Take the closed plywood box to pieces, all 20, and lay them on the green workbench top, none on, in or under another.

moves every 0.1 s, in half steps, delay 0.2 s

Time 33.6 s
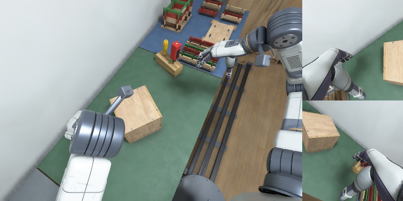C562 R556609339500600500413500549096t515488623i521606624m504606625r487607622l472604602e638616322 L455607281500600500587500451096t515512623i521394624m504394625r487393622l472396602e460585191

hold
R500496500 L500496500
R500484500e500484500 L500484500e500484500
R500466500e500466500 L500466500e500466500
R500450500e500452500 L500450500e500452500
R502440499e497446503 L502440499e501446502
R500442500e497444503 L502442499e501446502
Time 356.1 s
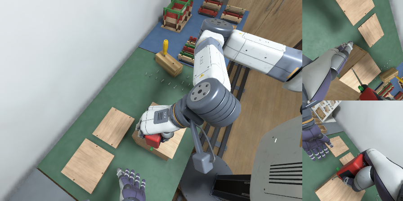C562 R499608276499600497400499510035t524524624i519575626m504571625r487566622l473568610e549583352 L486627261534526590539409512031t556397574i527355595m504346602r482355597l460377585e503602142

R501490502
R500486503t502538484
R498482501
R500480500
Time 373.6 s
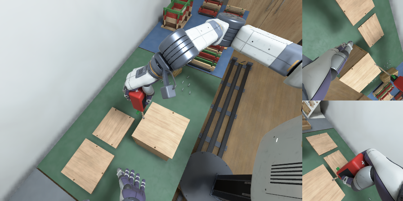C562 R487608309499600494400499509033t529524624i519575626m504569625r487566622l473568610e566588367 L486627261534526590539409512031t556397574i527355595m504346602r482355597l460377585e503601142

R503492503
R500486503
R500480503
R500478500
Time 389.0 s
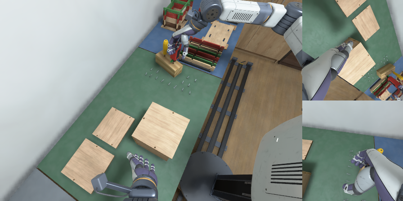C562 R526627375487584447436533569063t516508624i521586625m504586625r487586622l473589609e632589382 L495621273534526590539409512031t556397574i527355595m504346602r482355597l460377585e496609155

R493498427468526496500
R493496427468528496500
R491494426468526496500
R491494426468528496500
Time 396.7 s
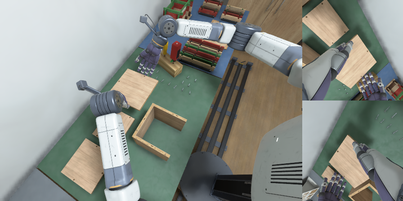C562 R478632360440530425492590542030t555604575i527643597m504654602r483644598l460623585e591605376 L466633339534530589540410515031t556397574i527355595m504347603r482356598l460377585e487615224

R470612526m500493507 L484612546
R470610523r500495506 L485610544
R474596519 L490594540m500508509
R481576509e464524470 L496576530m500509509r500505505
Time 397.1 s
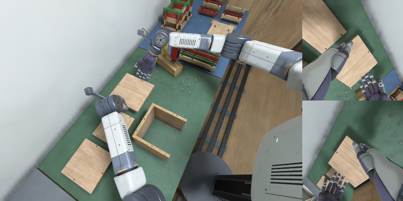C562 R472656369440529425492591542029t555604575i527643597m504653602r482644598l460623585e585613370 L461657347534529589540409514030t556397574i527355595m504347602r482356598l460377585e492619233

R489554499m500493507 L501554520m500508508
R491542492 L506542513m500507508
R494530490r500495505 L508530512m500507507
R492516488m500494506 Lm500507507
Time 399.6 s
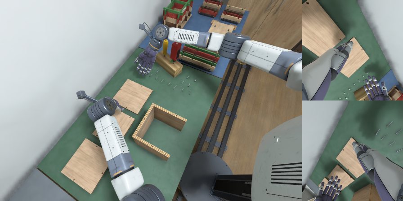C562 R475648377440526425490591540031t558602576i527643598m504653602r482645598l460623585e584610371 L456649343534526590539409512029t556397574i527355595m504350606r482355598l460377585e490617230

Rt499425543i495473520m500468519r503479517l505494508 Lm500497496
Rt456411539i497474516m500463515r504474517l508488512
Rt442429520i498481510m500472508r503481511l508487512
Rt460459503r502483507l506492507
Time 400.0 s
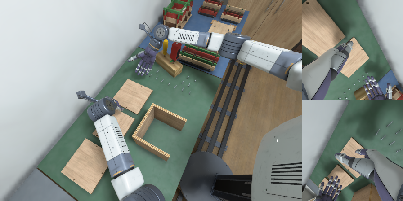C562 R475648377440526425490591540074t561529620i522616620m504620623r485624614l466616593e584610371 L456649343534526590539409512029t556397574i527355595m504350607r482355598l460377585e490617230

Rt484482497
Rt491494498l502496503 Lm500501500
Lt503501501i500502502
Lt518518512i498510511m500505504r500502502l501500501
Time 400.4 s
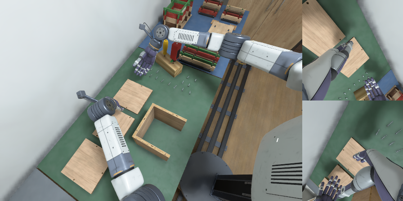C562 R475648377440526425490591540096t519488623i521606624m504607625r487608621l471607600e584610371 L456649343534526590539409512029t556397574i527355595m504351607r482355598l460377585e490617230

Lt521547530i496523521m500517511r502508508l502503504
Lt499575543i495532523m500531513r503522517l505506507
Lt456589539i497523515m500532510r504529519l508512512
Lt446569520i499514507m500519504r503520512l509513512
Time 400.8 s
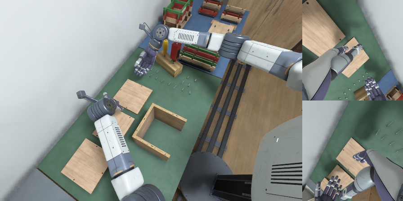C562 R475648377440526425490591540096t515487623i521606624m504607625r487607621l472605602e584610371 L456649343534526590539409512051t575441604i523377616m504372622r484365607l462380589e490617230

Lt458536505i499508504m500509501r502516507l506509508
Lt483518497m500504500
Lt490508498l502504503
Rt500504501i500497501m500496500r500496500l500498501 Lt494498500i500506502m500504500r500506500l502505503
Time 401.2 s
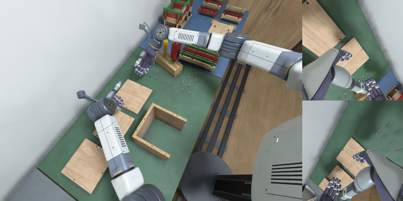C562 R475648377440526425490591540096t515487623i521606624m504607625r487607621l472605602e584610371 L456649343534526590539409512096t521508625i521393624m504393625r487391621l470393600e490617230

R500498497503494503500t500512501i500488501m500487500r500487500l500491505 L499498496501506504500t496485501i500516502m500512500r500513500l501510506
R502496496507488508500t500514501i500489501r500487500 L498496491502512509500i500515501m500512500
R501494492512478514500t500513500i500488500m500488500r500488500l501493503 L496492483506522516500t500489500i500510500m500512500r500512500l500506503
R502492490514472517500t500512500i500489500m500488500r500487500l501490503 L497490479507528520500t500491499i500508499m500512500r500512500l501507503
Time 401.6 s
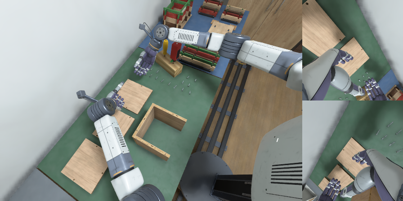C562 R475648377442527423487590541082t515498624i521595626m504596625r487596621l472598606e584610371 L456649342537527589541410510077t515498625i521409626m504404625r487403622l472402606e490617229

R502490487516468518500t500513500i500488500m500488500r500488500l500488502 L496490474510532523500t500490500i500510500m500512500r500512500l501508503
R502488487517466520500t500513500i500489500m500488500r500488500l499488501e494494500 L496490474508534525500t500488500i500511500m500512500r500512500l500510502
R503488485517464520500t500511500i500488500m500488500r500488500 L496490474508534525500t500489500i500512500m500512500r500512500l500512501
R501488486517464520500t500509500i500489500m500489500r500494500l500491499 L495488475508534525500t500491500i500507500m500511500r500511500l500511500
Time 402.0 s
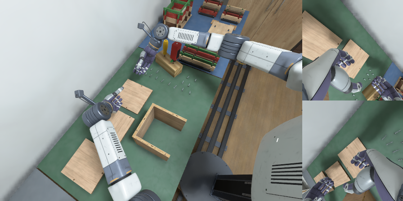C562 R476647374455529416469584545052t515514624i521581626m504581625r487581621l473582610e583610371 L456647338550528582554416496052t515486625i521420626m504418625r487418622l473412609e489618225

R503490485515466521500t500506499i500496499m500498499r500496500l500495499 L496488477510534523500t500498500i500506500m500505500r500505500l500510500
R501488486515468521500t500499500i500497500m500498500r500498500l500499500 L496488477510536523500t500498500m500503500r500503500l500503500
R504488486517466520500t500504499i500496499m500498499r500497500l500499500 L498488476508536525500t500496499i500504499m500502499l500504500
R503488485517466520500t502519496i500488498m500493499 L498486476508534525500t500498500i500501500m500502500l500501500
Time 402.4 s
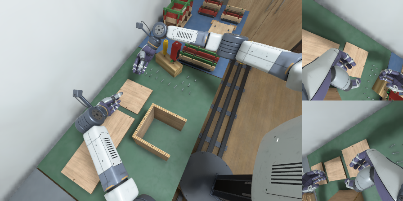C562 R477644371471533410448573544036t515522624i521572625m504573625r487573621l472575609e581610370 L455645333562533571564427478036t515479625i521429626m504428625r487428622l472425610e488617223

R503488485517466520500t500503500i500499500m500499500 L498486476508534525500t500494499i500503499m500502500l500502500
R503488485517466520500t500495501i500504501m500500501 L498486476508534525500t499500500i500499500m500500501
R503486485517466520500 L498488476508534525500t500501500
R503488485517466520500 L498488476509534526500m500499500
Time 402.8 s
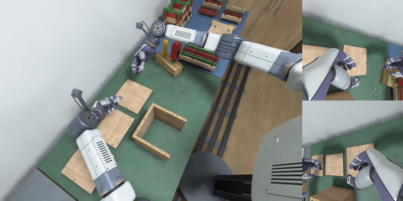C562 R478642368488542410428558537029t515526624i521569625m504570625r487571621l472573609e579609369 L455642327572541556568441457029t515475624i521431625m504430626r487429622l472427610e487615222

R503488485517466520500 L498486476511534525500
R504488483517464520500 L498486476510536523500
R504486483516466518500 L500488476508534525500
R504486483514466519500 L502488477508534525500
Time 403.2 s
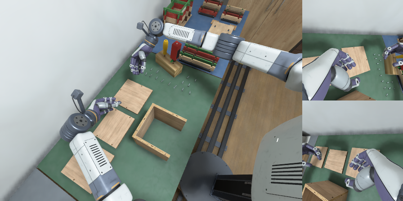C562 R479641365501550413415546526032t515523624i521570625m504570625r487571621l472573609e576608368 L455640322575549544565453440032t515476624i521430625m504429625r487429622l472427610e486614221

R503488482515466521500 L503486476508534525500
R506490479517466520500 L503486476510534523500
R510492475517466520500 L509490474508534525500
R516494470517466520500e511498506 L516496473508534525500e494496481
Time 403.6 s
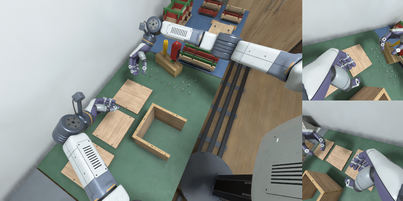C562 R481639362512560421406533510032t515523624i521570625m504570625r487571621l472573609e573607367 L455638317575559530557467424032t515477624i521430625m504429625r487429622l472427610e485612220

R524498464517466520500 L526498469508534525500e495504473
R529500460517466520500 L534500468508536525500e497508469
R532504454516466518500 L539502466508536525500e500514466
R532504451514466519500 L541502468510534523500e500512463
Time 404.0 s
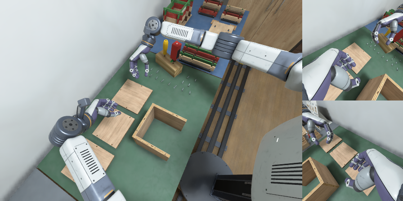C562 R486638355521572434402519489032t515523624i521570625m504570625r487571621l472573609e576608369 L460638310568571516540481410032t515477624i521430625m504429625r487429622l472427610e484613216

R532504451514466519500 L542504466510534523500e503514463
R535504452515466521500 L542506466510534523500
R535504452517466520500 L542504466508534525500
R535506452517464520500 L542504466507534523500
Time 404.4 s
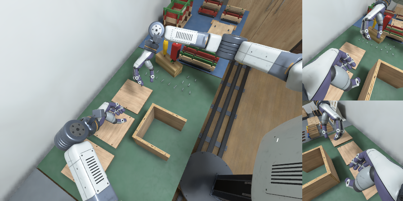C562 R492640346525581447405508468032t515523624i521570625m504570625r487571621l472573609e582610370 L468639304558581506521492403032t515477624i521430625m504429625r487429622l472427610e484615209

R535504452517464520500 L542504466508536525500
R535504452516466518500 L541506465510536523500
R535504452517466520500 L542506463510534523500
R535506452517466520500 L544504465507534523500
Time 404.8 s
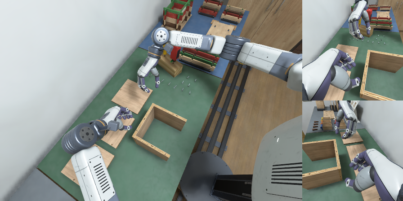C562 R498641339524589460413502450032t515523624i521570625m504570625r487571621l472573609e586613371 L474641298547589499501499400032t515477624i521430625m504429625r487429622l472427610e485617202

R536504450515466521500 L544504465507534523500
R536504450514466519500 L544504465508534525500
R536506453516466518500 L542506463510534523500
R536506450516466518500 L544506465510534523500
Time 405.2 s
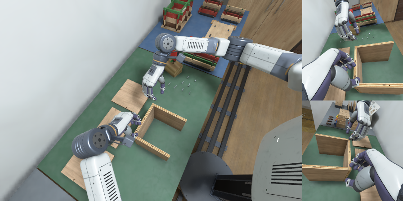C562 R505642330519595475426497432032t515523624i521570625m504570625r487571621l472573609e590614372 L482641291531595496479502402032t515477624i521430625m504429625r487429622l472427610e486619196

R538506452517466520500 L542506463508534525500
R538506452517466520500 L542506463508534525500
R535506454516466518500e510498505 L542506463507534523500
R535506454514468517500 L541506465507532520500
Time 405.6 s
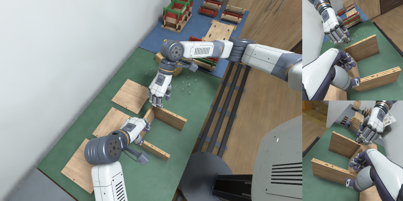C562 R512643321509599492446498416032t515523624i521570625m504570625r487571621l472573609e592616372 L491643283512599497455503411032t515477624i521430625m504429625r487429622l472427610e487620189

R528504462512472516500 L535504473507528518500
R523502472508480512500 L526504478506520513500
R511502485505488506500 L514502488502512509500
hold
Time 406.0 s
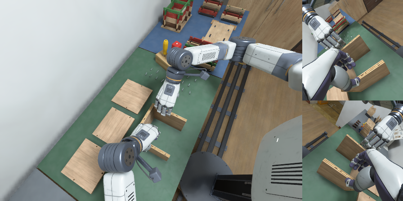C562 R516644315501600499460500408032t515523624i521570625m504570625r487571621l472573609e594616372 L496644278501600500441501419032t515477624i521430625m504429625r487429622l472427610e488620184

R500500500
hold
hold
R500516500 L500516500
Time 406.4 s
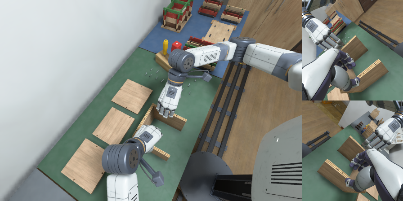C562 R517644314500600501462501407032t515523624i521570625m504570625r487571621l472573609e594616372 L496644278499600500439499420032t515477624i521430625m504429625r487429622l472427610e488620184

R500534500 L499532498
R500546500 L497546500
R500546500 L497546500
R500540500 L498542501
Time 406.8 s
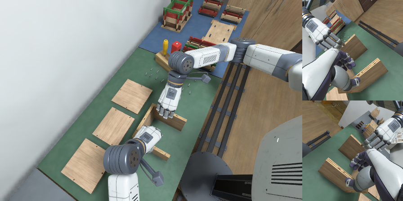C562 R517650314500600501462501407032t515523624i521570625m504570625r487571621l472573609e595617372 L496650278500600500439499420032t515477624i521430625m504429625r487429622l472427610e489622183

R500534500 L500534500e506506492
R500520500 L502520499
hold
hold
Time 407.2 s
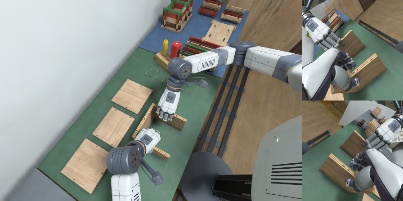C562 R517656314500600500462501407032t515523624i521570625m504570625r487571621l472573609e596620370 L496656278500600500439499420032t515477624i521430625m504429625r487429622l472427610e491623182

Rt500504500i500495500m500495500r500495500l500495500 Lt500496500i500504500m500505500r500505500l500504500
hold
Rt500504500i500495500m500495500r500495500l500495500 Lt500496500i500504500m500505500r500505500l500505500
Rt500503500i500495500m500495500r500495500l500495500 Lt500496500i500504500m500505500r500505500l500505500
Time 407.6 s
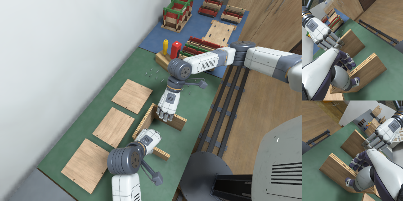C562 R517656314500600501462501407026t515526624i521567625m504566625r487567621l472569609e596620370 L496656277500600500440499420026t515474624i521433625m504433625r487433622l472430610e491623182

Rt500503500i500495500m500495500r500495500l500495500 Li500504500m500505500r500505500l500506500
Rt499503500i500495500m500495500r500495500l500495500 Lt500497500i500504500m500505500r500506500l500506500
Rt499503500i500495500m500495500r500495500l500495500 Lt500497500i500504500m500505500r500506500l500506500
Rt500503500i500495500m500495500r500495500l500495500 Lt500496500i500504500m500505500r500506500l500506500
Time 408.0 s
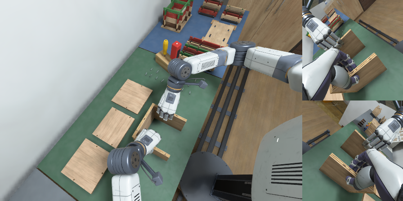C562 R517656314500600501462501407016t515529624i521561625m504560625r487561622l472563609e596620370 L496656277500600500440499420017t515470624i521437625m504439626r487439622l472437610e491623182

Rt500504500i500495500m500495500r500495500l501495500 Lt500496500i500505500m500505500r500506500l500506499
Rt500499500m500495500r500495500l501495500 Lt499496500i500505500m500506500r500506500l501506499
Rt500501500i500498500r500494500l500494500 Lt499501500i500505500m500501499
Rt501508498i500496498m500499499r500495500l500495500 Lt500493498i500502499m500501499
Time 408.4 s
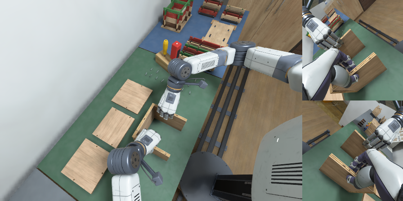C562 R517656314500600500462501407010t515531624i521557626m504555626r487555622l473557609e596620370 L496656277500600500440499420009t515468625i521442626m504444626r487446622l472445609e491623182

Rt502517495i500493497m500499498 Lt501484495i500504498m500502498r500500499
Rt502521493i499491496m500497497r501497499 Lt502479493i500507497m500505498r500501499
Rt501518494r501496498 Li500508496r501503499
Rt501518494i499489496m500495498l500499500 Li499510496m500507497l500501500
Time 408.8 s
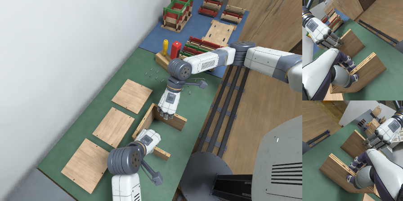C562 R517656314500600501462501407007t516533624i521556625m504555625r487552622l472552609e596620370 L496656277500600500440499420007t516465624i521442626m504444625r487447622l473447609e491623182

R500500500500502500500
hold
hold
R514486504500502500500 L503486485500496500500
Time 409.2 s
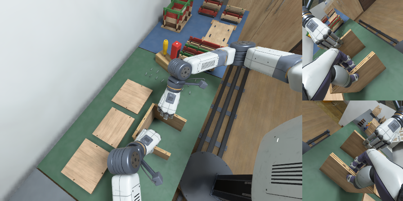C562 R517656314500600501462501408007t516533624i521556626m504554625r488551622l472551609e596620370 L496656277500600500439499420007t516465624i520442625m504445625r488448622l473448609e491623182

R528474508500506500500 L506476471500492500500
R530474514500518500500 L503474466500480500500
R522484516500528500500 L496484471500468500500
R513494521500536500500 L489494478500460500500
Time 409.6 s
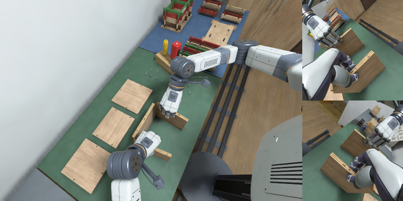C562 R521652316500600500455501411007t516533624i521556626m504554625r488551622l472551609e600618372 L496652273500600499446499416007t516465624i520442625m504445625r488448622l473448609e491622177

R508498522500540500500 L483498480500458500500
R508498522500542500500 L483500480500456500500
R510498523501542502500 L485498479500456500500t499482493r500502499
R511498522501540502500 L486496478501456502500
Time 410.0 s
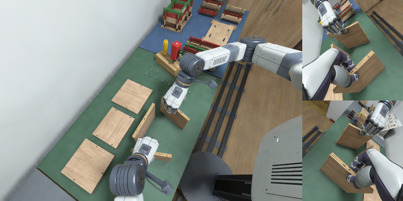C562 R523652319501600500436500423007t516533624i521556626m504554625r488551622l472551609e608617374 L494652269500600499468499405007t516465624i520442625m504445625r488449622l473448609e494621169

R511498522501540502500 L487496479501458502500
R511498522500542500500 L485498479500456500500
R510498523500542500500t499518494 L485500479500456500500
R510498521500540500500 L486498478500456500500
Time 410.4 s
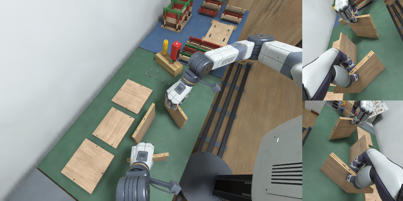C562 R525652324500600501418500443007t516533624i521556626m504554625r488551622l472551609e616615375 L491652265500600500497500400006t516465624i520442625m504445625r488449622l473448609e497619162

R508496522501540502500 L486498478501456502500
R511498522501540502500 L485498479503458503500
R510498523501540504500 L486500481508460506500
R508502522502538511500 L486502483515464514500
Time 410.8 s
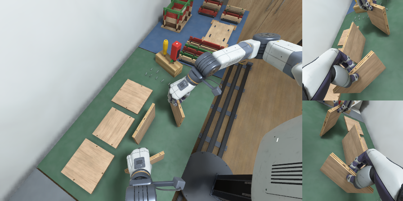C562 R527652329499600501405500470007t515533624i521556626m504554625r488551622l472551609e621615376 L488652261499600501529501404006t516465624i520442625m504445625r488449622l473448609e500619157

R504502520503534519500 L485504486521470519500
R504504517507530526500 L485506489522472523500
R502504514508526530500 L487504490524474524500
R500506516507524533500 L488506492525476526500
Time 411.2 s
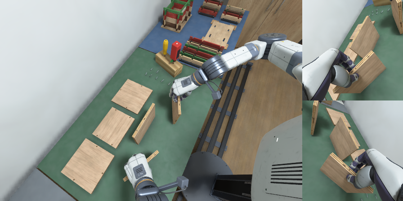C562 R527652332489599503401490489007t515533624i521556626m504554625r488551622l472551609e628615374 L485653259488599511545516412006t516465624i520442625m504445625r488449622l473448609e506620150

R500506516507524533500 L487506490526476527500t498483494i500511496
R499506514507524533500 L487506490525474526500
R499506514509524532500e536532472 L485506492527474525500
R499506514510522533500 L485508492527474525500
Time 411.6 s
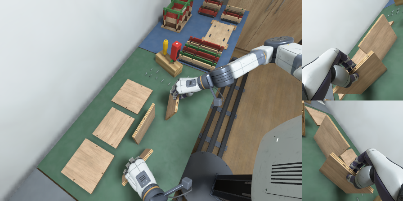C562 R526653335470595511405469504007t515533624i521556626m504554625r488551622l472551609e637619370 L481654258469592524554537425007t516465624i520442625m504445625r488448622l473448609e517625145

R497506515510522533500 L485508492525476526500
R497506515509524535500 L486508493523476527500
R499506514507524533500 L486510493522476526500
R499508514508524530500 L490526495518482518500e585552525
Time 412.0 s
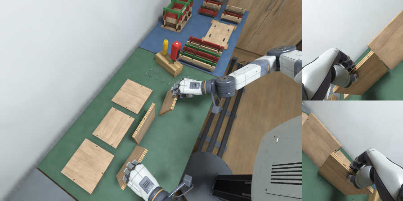C562 R525654339453585522415449516007t515533624i521556626m504554625r488551622l472551609e643627363 L478655257451581532557558442007t516465624i521442625m504445625r488448622l473448609e533636146

R498514513508520528500 L493540495510488512500
R498528510507516520500e517542446 L497548497505494506500
R500540506505508512500e513532457 L499544498
R501546502502504506500e509522468 L500530500
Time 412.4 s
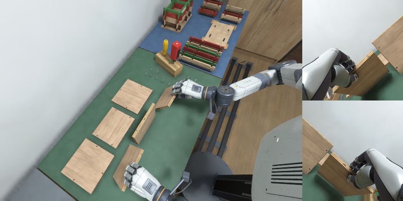C562 R524657341442575532428435524007t515533624i521557626m504554625r488551622l472551609e648637351 L476661256441574533557567452007t516465624i521442625m504445625r487448622l473448609e546645150

R501542502e506516476
R500526500t498517494m500497499e502508487
Re500504494 L500500500
R499502498
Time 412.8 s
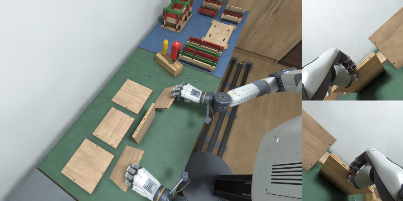C562 R525665342441573534430432524007t515533624i521556626m504554625r488551622l472551609e649640346 L476665256440573533557568453007t515466624i521443625m504445625r487448622l473448609e549646151

hold
hold
R506504498501500502500t498514496i500491497r500498499 L505504496t498486496i500508498m501505498r500502499
R510510494t497511496i500492497m501498499 L510512494501500502500t498489497i500506498r500501499
R519524489503500503500t497509497i500493498m501499500r500499499 L519522489501500504500t498491497i500505498m500504498r500501500
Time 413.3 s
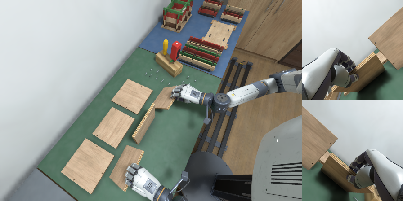C562 R525665341441573534431432524007t515533624i521556626m504554625r488551622l472551609e649641346 L476665256441573533557568453007t515466624i521443625m504445625r487448622l473448609e549646151

R528534484502500506500t497508497i500494498 L528532484502500506500t498491498i500503499m500503499
R534546481t498508498i500496499m499500500e531502468 L534544481502500506500t498492498m500502499r500500501
R534550481t498507498r500501500e526502472 L534552481t498492498i500502500
R531556484501500502500t499507498i499497499e522502476 L533558483t498493497r500501500
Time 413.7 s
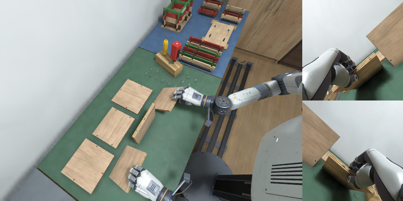C562 R528670339439571535432430523009t514531624i521555626m505554626r487551621l472551609e654641340 L480669254439571534555570454008t515468625i521443625m504446625r487448622l473448609e561647151

R527558485m501500500r500501501 L527560485t499493498m500501500r500502499
R522558486 L521558487i500502499e550504518
R518554490 L516554491
R512542495t500509498m500498499r500499500 L510540494m500503499
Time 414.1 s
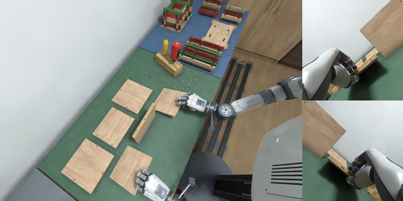C562 R534680336438570536434429523012t514529625i521556626m504555626r487552622l472551609e658642336 L485680251438570535554571454012t514470625i521443626m504445625r487449622l473448609e574648155

R504530499499500496500t500507499i500497499m500498499 L505530496t500492498i500501500m500503499r501500500
R498516501495500491500t500503500i500499500m500499500 L499518498496500493500t500497499m500501499r500499500
R497506503493500485500t500501499i500501500m500501500r500502500l500501500 L496508501493500485500t500500499i500499500m500499500l500499500
R497506503489500481500t500498500i500503500m500502500r500504500l500504500 L497502503490500479500t500502500i500497500m500498500r499497500l500496500
